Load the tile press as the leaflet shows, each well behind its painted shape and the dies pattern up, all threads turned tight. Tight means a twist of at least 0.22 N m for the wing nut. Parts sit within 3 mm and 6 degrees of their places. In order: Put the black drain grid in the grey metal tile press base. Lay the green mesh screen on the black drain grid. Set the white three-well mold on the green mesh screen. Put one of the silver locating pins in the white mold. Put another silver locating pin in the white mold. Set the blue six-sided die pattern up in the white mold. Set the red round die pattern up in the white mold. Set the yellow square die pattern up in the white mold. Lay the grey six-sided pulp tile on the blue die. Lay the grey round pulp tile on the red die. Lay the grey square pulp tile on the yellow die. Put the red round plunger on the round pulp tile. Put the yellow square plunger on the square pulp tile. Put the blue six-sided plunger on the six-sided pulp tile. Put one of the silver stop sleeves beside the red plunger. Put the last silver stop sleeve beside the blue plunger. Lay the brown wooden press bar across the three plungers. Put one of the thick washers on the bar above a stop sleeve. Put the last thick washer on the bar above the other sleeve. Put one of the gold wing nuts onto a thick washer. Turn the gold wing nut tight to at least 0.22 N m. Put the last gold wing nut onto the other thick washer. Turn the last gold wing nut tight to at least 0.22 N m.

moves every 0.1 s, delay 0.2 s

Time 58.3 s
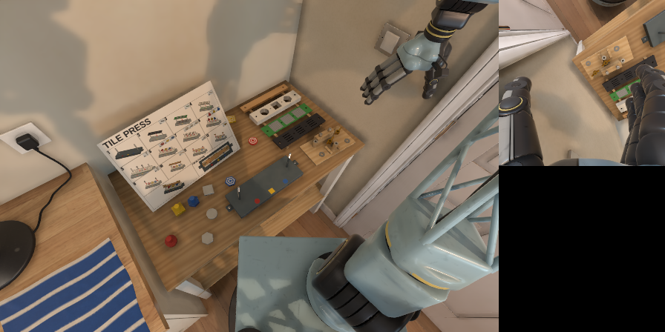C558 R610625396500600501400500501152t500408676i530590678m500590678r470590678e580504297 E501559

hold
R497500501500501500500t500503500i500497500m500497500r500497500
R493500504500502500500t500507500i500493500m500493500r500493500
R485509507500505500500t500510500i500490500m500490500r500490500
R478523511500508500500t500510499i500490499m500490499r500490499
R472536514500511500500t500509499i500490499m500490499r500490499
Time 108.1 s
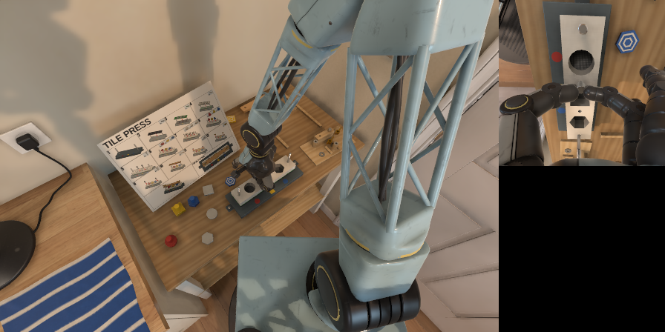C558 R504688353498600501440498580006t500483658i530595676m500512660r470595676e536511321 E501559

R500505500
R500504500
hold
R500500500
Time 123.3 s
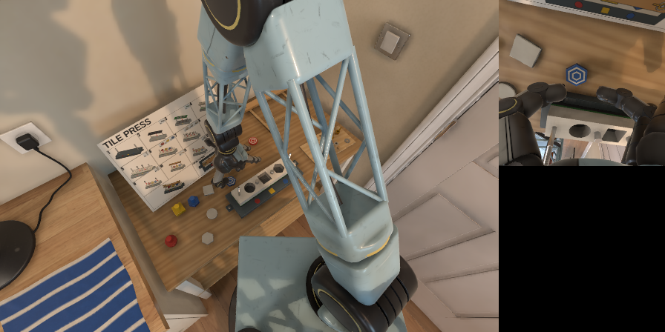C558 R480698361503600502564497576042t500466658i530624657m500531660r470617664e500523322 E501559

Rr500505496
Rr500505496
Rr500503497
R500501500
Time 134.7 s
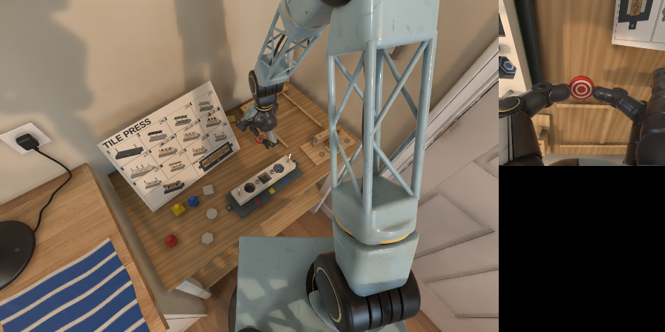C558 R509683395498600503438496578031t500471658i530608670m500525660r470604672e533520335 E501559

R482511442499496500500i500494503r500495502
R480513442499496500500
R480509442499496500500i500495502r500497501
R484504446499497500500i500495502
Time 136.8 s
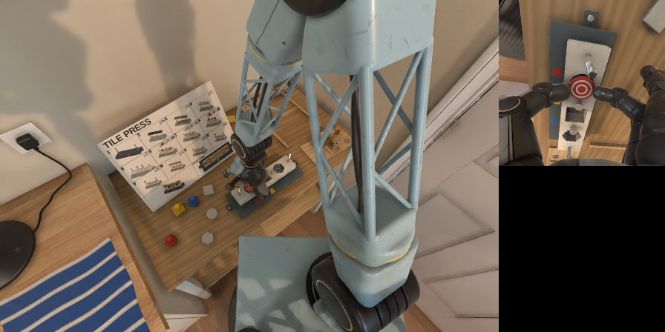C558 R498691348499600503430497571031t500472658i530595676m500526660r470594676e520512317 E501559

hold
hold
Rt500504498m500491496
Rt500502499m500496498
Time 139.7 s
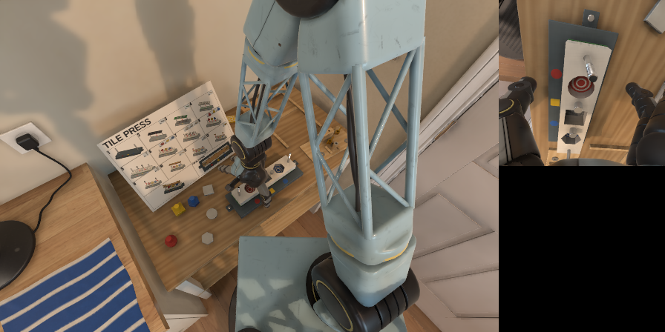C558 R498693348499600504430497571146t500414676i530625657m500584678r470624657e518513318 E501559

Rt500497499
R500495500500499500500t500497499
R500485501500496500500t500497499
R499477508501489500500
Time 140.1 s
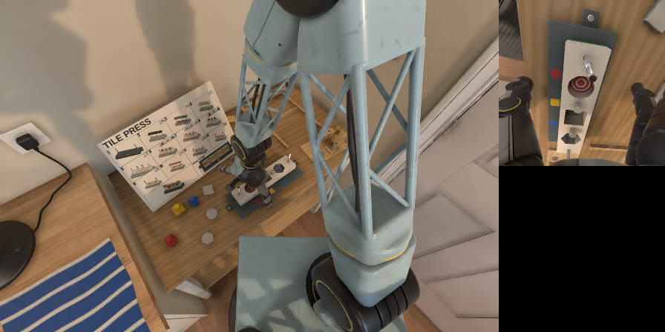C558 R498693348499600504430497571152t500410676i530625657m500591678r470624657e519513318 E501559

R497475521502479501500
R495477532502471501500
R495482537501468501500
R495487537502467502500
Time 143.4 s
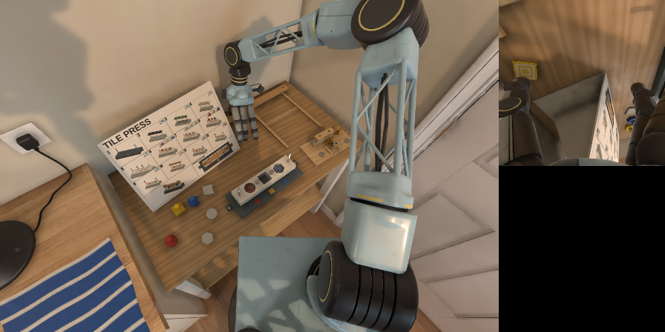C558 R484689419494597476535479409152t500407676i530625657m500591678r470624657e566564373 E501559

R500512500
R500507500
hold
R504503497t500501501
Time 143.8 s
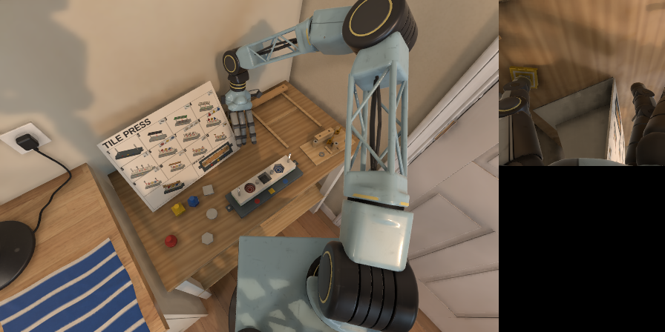C558 R483696420494597477535480408152t500407675i530625657m500591678r470624657e565567375 E501559

R506502494
R510502491
R513501489t500504502
R515501486t500505502
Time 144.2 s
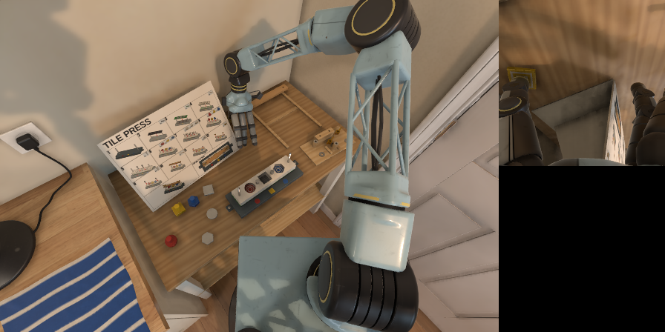C558 R485696419494597478535481408152t500404675i530625657m500591678r470624657e567566374 E501559

R516501486
R516501485t500505502
R516501484t500505502
R517501484t500506503
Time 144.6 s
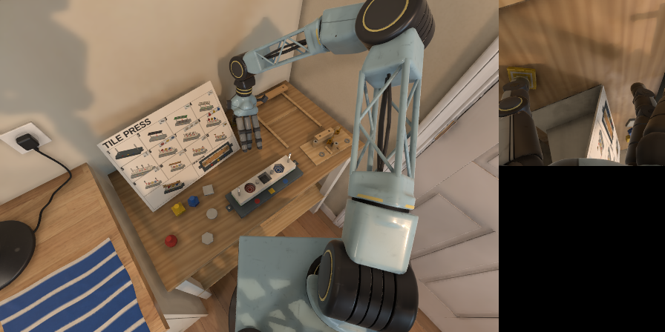C558 R490696415494597478535482408152t500405675i530625657m500591678r470624657e570563372 E501559

R517502484
R517502485t500505502
R516502485
R515501486t500505502
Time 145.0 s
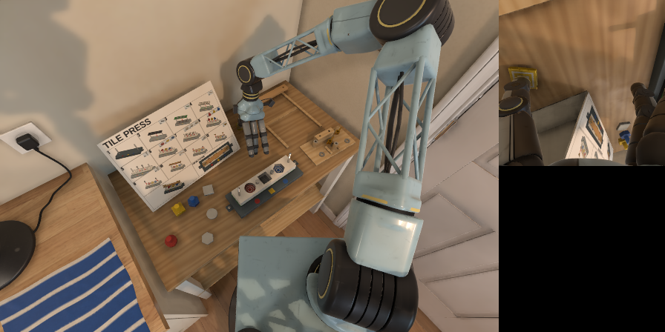C558 R496696409494597478535482408152t500407676i530625657m500591678r470624657e575559369 E501559

R514502487
R512502489
R510502490
R508501492
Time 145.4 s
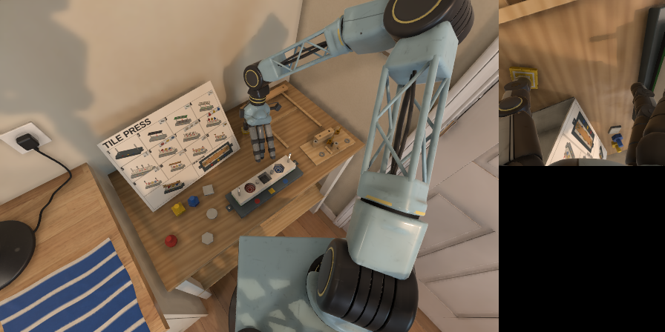C558 R502696404494597478535482408152t500407676i530625657m500591678r470624657e579556366 E501559

R505501495
R503502498
R501501498
R501494498
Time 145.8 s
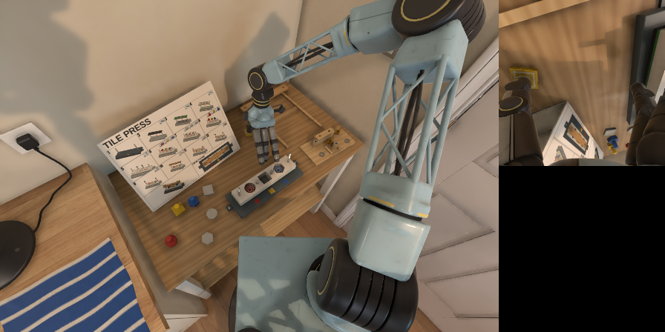C558 R505696401494597478535482408152t500408676i530625657m500591678r470624657e581554364 E501559

R501488499
R500488500t500501500
Rt500497499
hold
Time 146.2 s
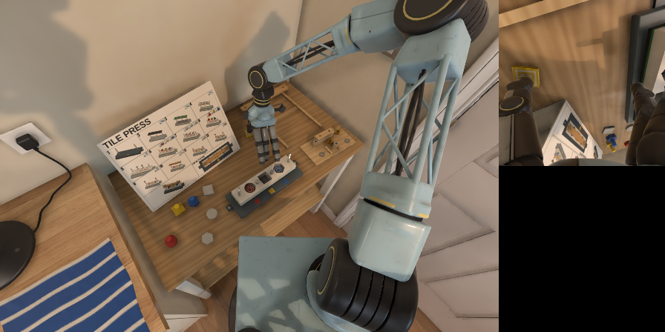C558 R505694400494597477535481408152t500411677i530625657m500591678r470624657e582553363 E501559

hold
Rt500499499
R501499500t500503500m500496500
R501497500t500506500m500493500
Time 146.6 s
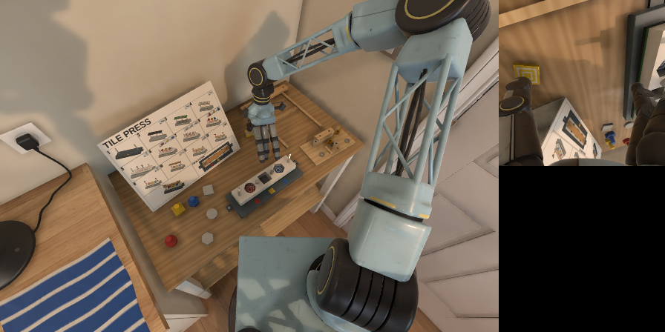C558 R505692400494597476535480408152t500408676i530625657m500591678r470624657e582553363 E501559

R500496501t500509500m500490500
R499495502501500500500t500510499m500490499
R498497504501501500500t500510499m500490499
R497499506502501500500t500508499m500490499
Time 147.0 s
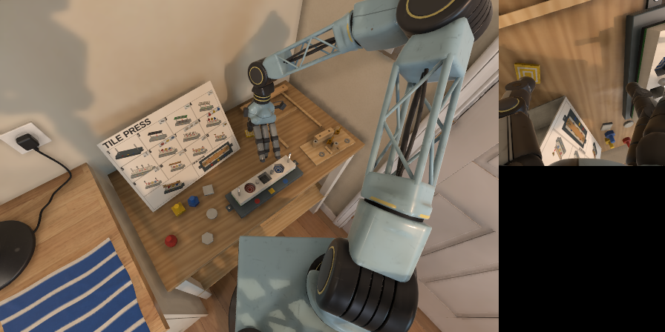C558 R505691401494597477535480408143t500415677i530625657m500581679r470624657e582552363 E501559

R497503508502501499500t500507500m500490500
R496505509503502499500t500506500m500489500
R496506510503502499500t500507500m500489501
R495506511504502499500t500507499m500488500
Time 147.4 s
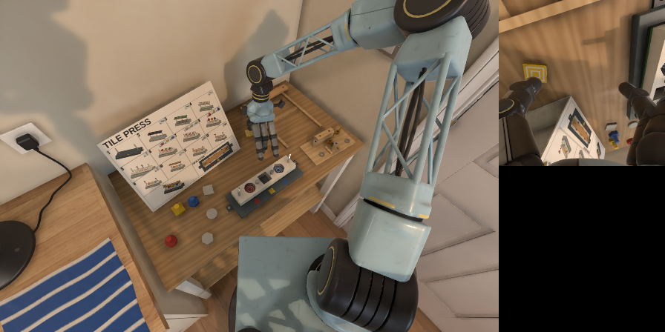C558 R504691404495598479533482407120t500425676i530625657m500569678r470624657e581552363 E501559

R495506512505503498500t500508500m500489500
R494506513505504498500t500508500m500489500
R494505514505503498500t500509500m500489498
R494505514505503498500t500509500m500488493
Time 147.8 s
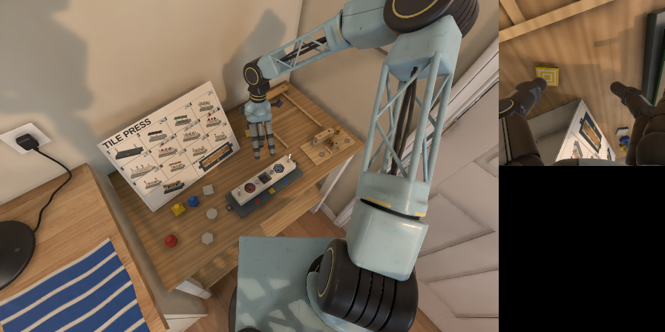C558 R502694409496599485528487405096t500434676i530625657m500554678r470624657e575552364 E501559

R495504513505503498500t500509500m500488488
R495502512505503498500t500509500m500489485
R496502512504502499500t500509500m500490489
R495502511504502499500t500509497m500496494
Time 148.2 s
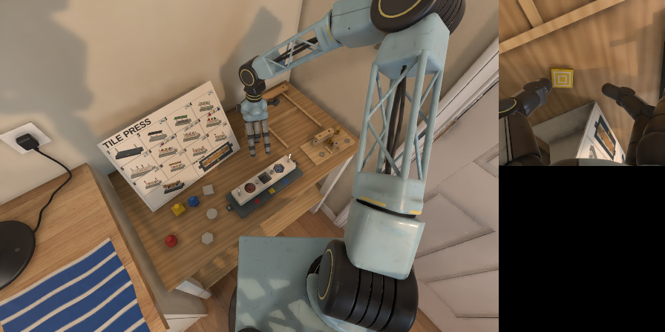C558 R500696414498600491525492403073t500443676i530625657m500539669r470624657e571552365 E501559

R496503510503502499500t500510492m500497498
R496503508503501499500t500511487m500499499
R498505506502501499500t500511484
R499505504502501499500t500510489
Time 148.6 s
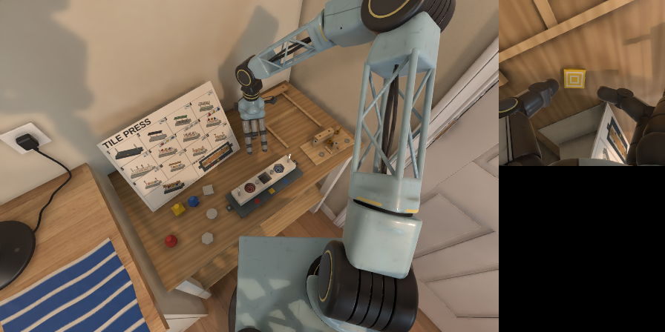C558 R498697419499600496522496402052t500457669i530625657m500532660r470624657e567552366 E501559

R499505503t500503501i500498502m500496499r500499501
R499504502t500495505i500499500m500499500r500501500
R499504501t500498500m500501500
R500504500t500502495i500501499m500502500
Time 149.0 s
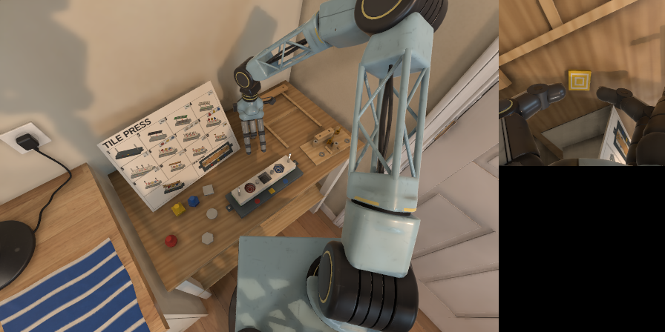C558 R497699420500600498521498402043t500464661i530624657m500530660r470624657e565553367 E501559

Rt500501498i500503497m500499500r500499501
Rt500502500i500502498m500495499r500498501
R500500500t500502499i500504497m500500501r500501499
Rt500501498m500499500
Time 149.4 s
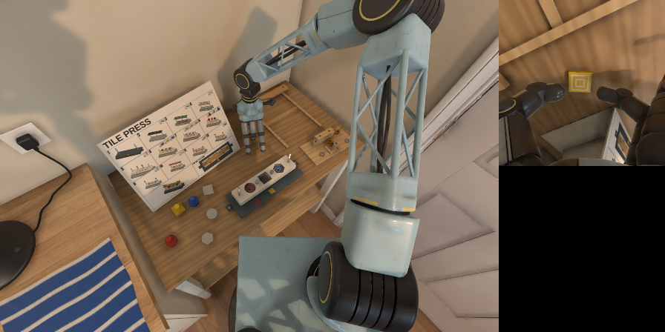C558 R497700420500600498521498402044t500464659i530621660m500531660r470624658e564554367 E501559

Rt500502498m500503500
Rm500502500
R501503501
R501506501501500500500
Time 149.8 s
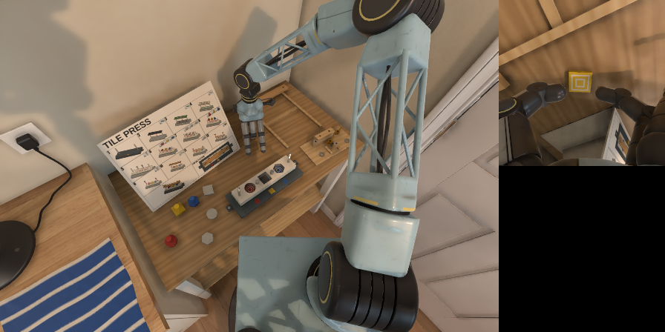C558 R497700420500600498521498402041t500465658i530624657m500530660r470625657e564554367 E501559

R501509501
R500509500
R500509500
R500508500
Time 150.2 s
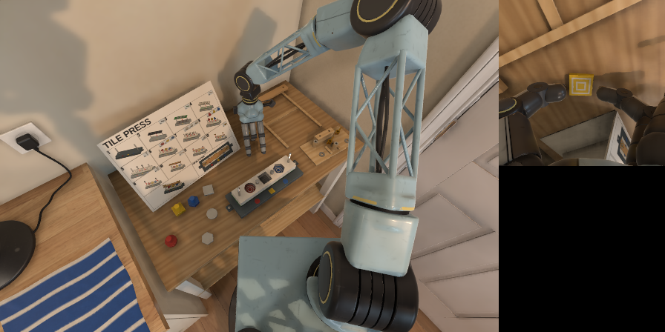C558 R498703421500600499521498402042t500466658i530625657m500531660r470625657e564555368 E501559

R500505499
hold
hold
hold
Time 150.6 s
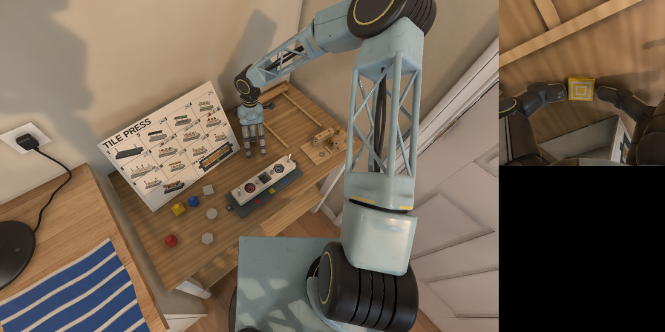C558 R497706420500600499521499402042t500466658i530625657m500531660r470625657e563556369 E501559

Rt500505500m500497500
R500500500t500506500m500495500
hold
Rt500504500m500495500
Rt500503500m500495500
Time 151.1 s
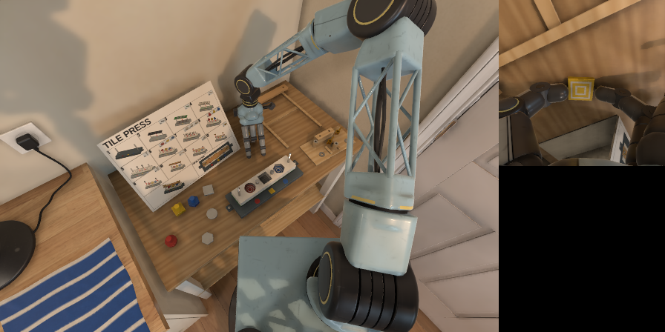C558 R497706420500600499521499402035t500470658i530625657m500528660r470625657e563556369 E501559

Rt500498500m500499500
Rt500500499i500498502m500497498r500498502
Rt500501498i500493506m500496497r500495504
R500495500500501500500m500496498r500494505
R500484498500504500500t500503499i500492506m500496499r500494505
R502476489500514500500i500492506r500492506
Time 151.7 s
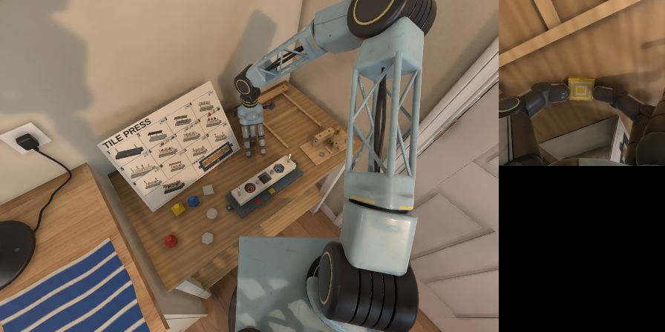C558 R497705420500600499521499402030t500471657i530621660m500525659r470621660e563556369 E501559

R506473474500529500500t500504499i500492506m500495499r500492506
R508477463499540500500t500505498i500492505m500494498r500492506
R509482460499545500500i500492505m500493497r500492505
R508486462499546500500t500505498i500492505m500492497r500492505
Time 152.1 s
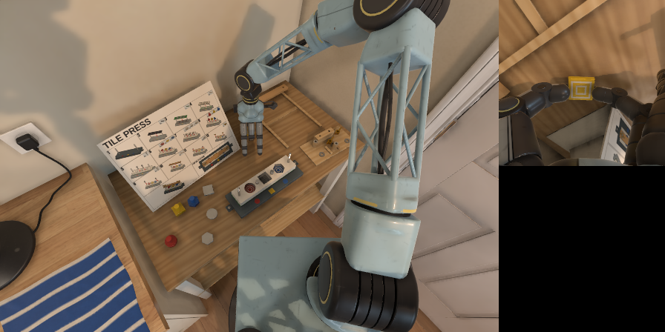C558 R499697414500600499493499400030t500471658i530612667m500525660r470613666e561543360 E501559

R508488464499547500500i500492505
R507489465499547500500i500492504r500493504
R507490467499546500500
R507490467499546499500
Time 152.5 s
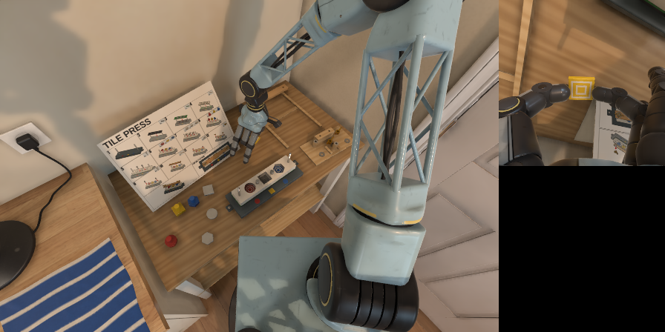C558 R502691400498600499440498420030t500471658i530603672m500524660r470605671e556532351 E501559

R508491467499546499500i500496502r500496502
R507492466499546500500
R507492465499546500500
R508492464499546500500
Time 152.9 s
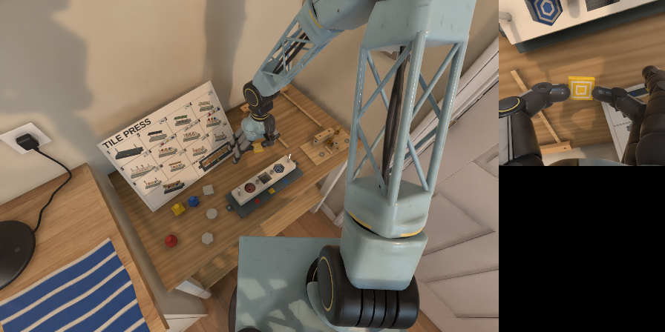C558 R505688387498600500404498474030t500471658i530597675m500524660r470600674e548521339 E501559

R508493462500546499500r500498501
R508496460500545499500
R508500459499542499500
R507506467499534500500
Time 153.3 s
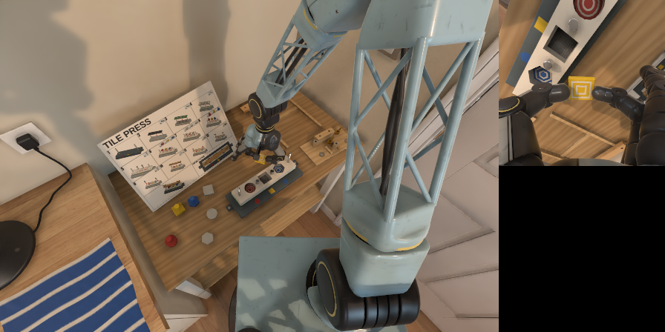C558 R508685372497600501408497538030t500471658i530595677m500524660r470598675e540513326 E501559

R505513480499522500500
R502513491499511500500
R501508497499504499500
hold
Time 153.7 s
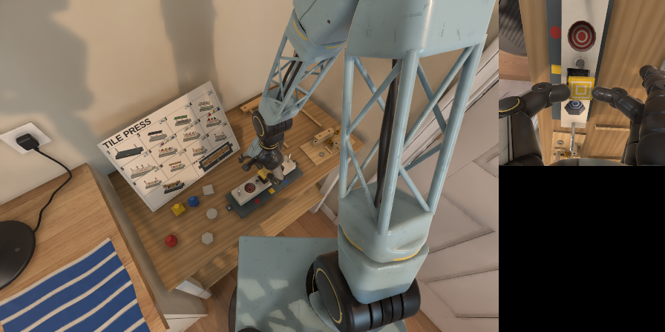C558 R511687360498600502436497577030t500471658i530595677m500524660r470596676e533511320 E501559

R500499500
hold
R500500500
R500502500501500500500
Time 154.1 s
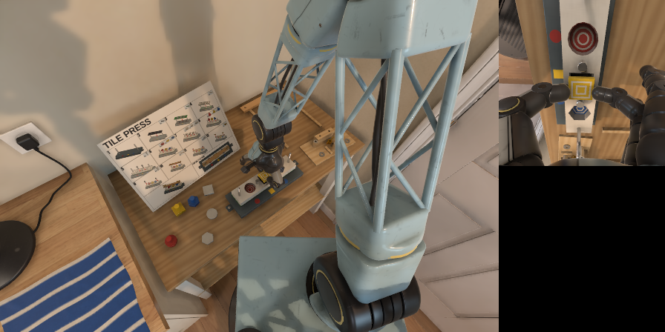C558 R512689359499600501439498579030t500471658i530595677m500524660r470596676e532512321 E501559

R500505500
R501506500501500499500
R501506500
R500505500
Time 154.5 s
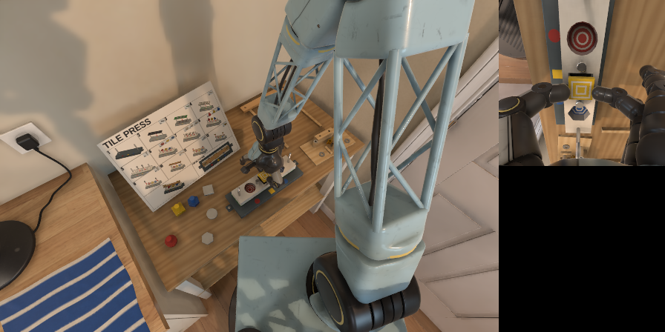C558 R511690359499600502439498579030t500471658i530595677m500524660r470596676e531512322 E501559

R500504500
R500504500
R500504499
hold
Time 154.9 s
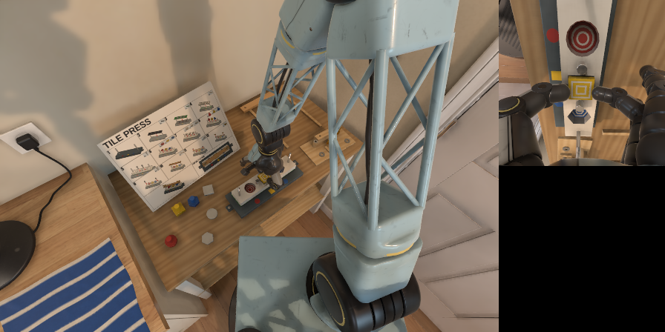C558 R511692359500600502439498579030t500471658i530595677m500524660r470596676e529513324 E501559

hold
hold
Rt500504499m500494498
Rt500502499m500498499
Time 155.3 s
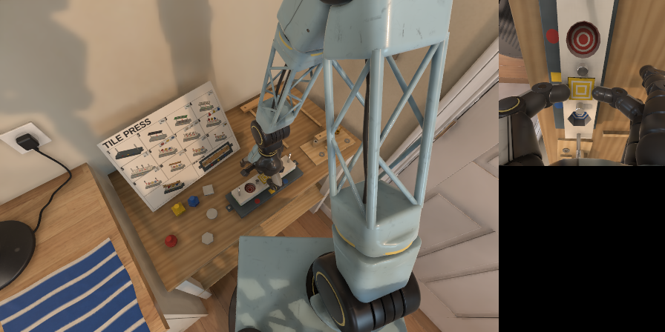C558 R511693358500600502439498579030t500471658i530595677m500525660r470596676e528514324 E501559

Rt500499500m500501500
hold
Rt500498500m500501500
Rt500498500m500502500
Rt500496500m500503500
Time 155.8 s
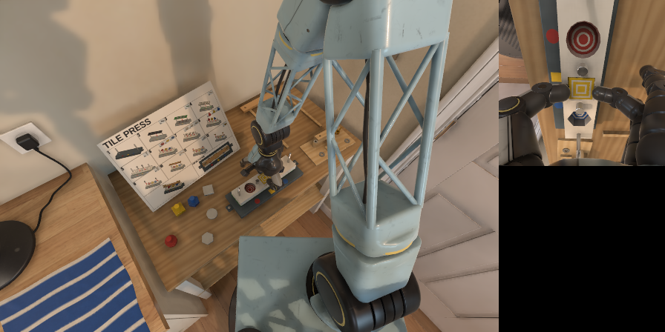C558 R511693358500600502439498579030t500471657i530595677m500525660r470596676e528514324 E501559

Rt500495500i500509496m500506500r500508496
Ri500517491r500516491
Rt500498500i500517490r500521487
Ri500515490r500518487
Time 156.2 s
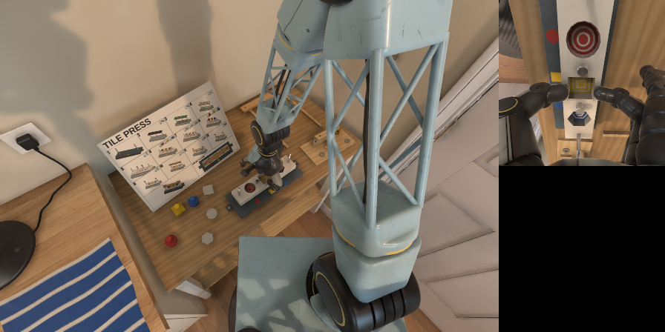C558 R511693358500600502439498579039t500467657i530599675m500529660r470600674e528514324 E501559

Ri500513490r500510492
R500499500i500512491r500505496
R500490500500497500500r500505496
R499478499500492500500
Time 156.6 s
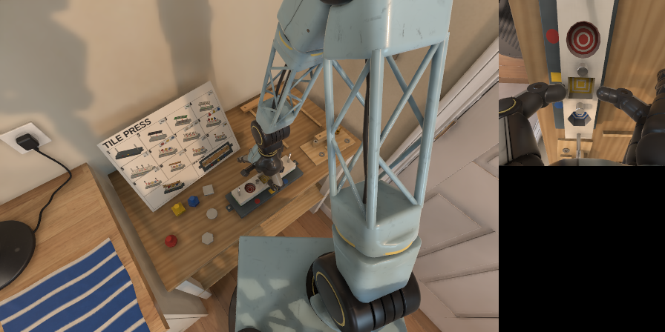C558 R511693358500600502439498579042t500466657i530618662m500531660r470617663e528514324 E501559

R496462494500483500500i500502498r500505496
R489452488499474500500r500503497
R477456476499466500500
R466469465499460501500r500503497
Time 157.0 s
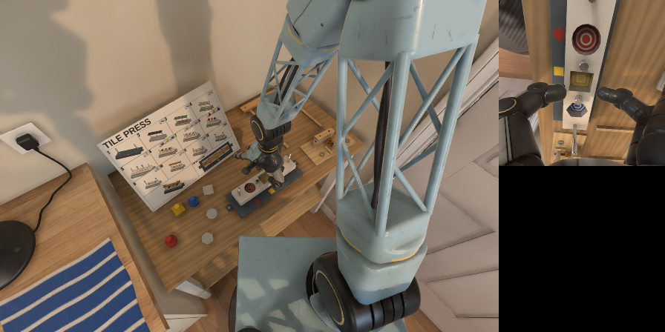C558 R511685358499600503430498572042t500466657i530624658m500531660r470622659e533509316 E501559

R459489458499456501500r500504496
R457503456499454500500
R457514455499453500500
R457518456498453501500r500503497
